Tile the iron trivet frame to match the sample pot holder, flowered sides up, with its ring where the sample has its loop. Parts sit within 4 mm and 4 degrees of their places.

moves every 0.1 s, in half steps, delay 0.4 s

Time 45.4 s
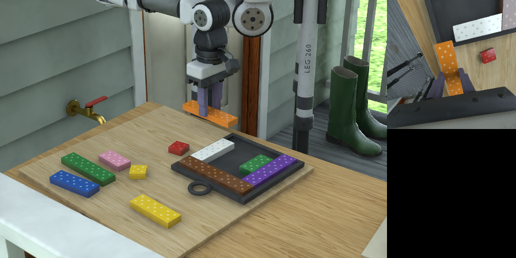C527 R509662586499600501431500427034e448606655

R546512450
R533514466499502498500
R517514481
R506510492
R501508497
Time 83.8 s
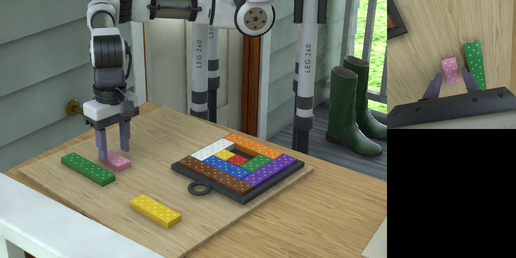C527 R455671554500600500427500431047e448613644

R500500500500500500476
hold
hold
hold
hold
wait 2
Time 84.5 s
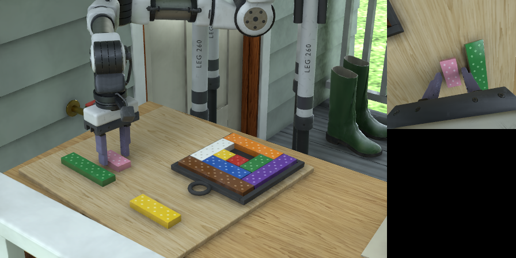C527 R455674554500600500428500431047e448614644

hold
R500492500
R503482501
R511460501
R526444502
R562450502500498500500
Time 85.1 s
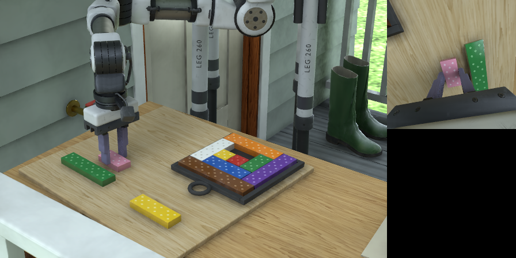C527 R455674554500600500428500431034e448614644

R594466504e506484485
R613484503500498500500
R618494504
R620500505499498498500
R620500505499496498500
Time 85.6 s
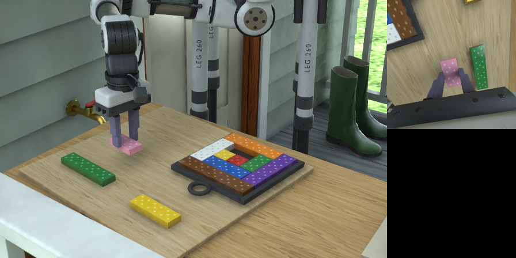C527 R464663554499600500428499431034e448609643

R620500503
R618500504502496499500
R609502505
R599506504499498498500
R579514502499498498500
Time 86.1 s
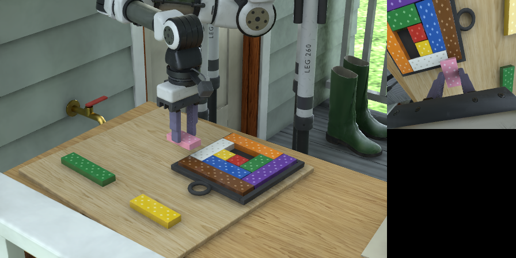C527 R496661556499600499429499429034e451606635

R556518502
R530516502
R511512501
R502508499
R500506500
